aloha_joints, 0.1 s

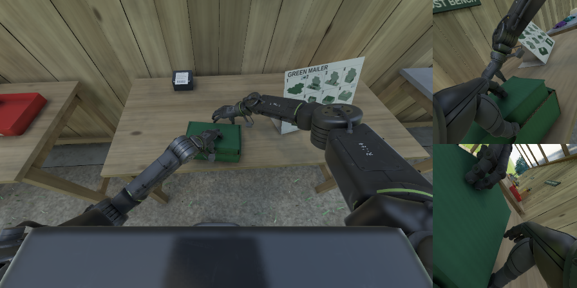R joints 72 19 -106 53 -36 32 89, 617 -35 890, 22 15 -96, 9 98 17, 81, tips 14 -10 103, 19 83 106, 3 90 105, -11 90 102, -24 88 86. L joints 15 23 -44 115 14 -56 36, 462 -4 927, 12 -34 -93, -91 34 -24, 56, tips 12 -8 104, 20 -74 105, 5 -79 105, -8 -33 56, -18 -33 50. Torso joints 819. Base. Head 0 58. Camera 123 0 1474, 53 0 -85, 0 -100 0
[0.258, 0.405, -0.762, 1.999, 0.252, -0.972, 0.633, 0.70, 0.012, -0.008, 0.104, 0.020, -0.074, 0.105, 0.005, -0.079, 0.105, -0.008, -0.033, 0.056, -0.018, -0.033, 0.050, 1.265, 0.340, -1.854, 0.926, -0.630, 0.565, 1.547, 1.00, 0.014, -0.010, 0.103, 0.019, 0.083, 0.106, 0.003, 0.090, 0.105, -0.011, 0.090, 0.102, -0.024, 0.088, 0.086, 0.819, 0.000, 0.000, 0.000, 0.000, 1.011]

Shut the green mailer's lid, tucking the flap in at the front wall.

[0.291, 0.410, -0.787, 1.962, 0.328, -1.032, 0.614, 0.63, 0.012, -0.009, 0.105, 0.020, -0.073, 0.105, 0.005, -0.072, 0.105, -0.008, -0.034, 0.056, -0.018, -0.033, 0.050, 1.266, 0.341, -1.854, 0.928, -0.631, 0.563, 1.548, 1.00, 0.013, -0.010, 0.103, 0.018, 0.089, 0.104, 0.003, 0.089, 0.106, -0.011, 0.090, 0.102, -0.023, 0.088, 0.086, 0.819, 0.000, 0.000, 0.000, -0.002, 1.010]
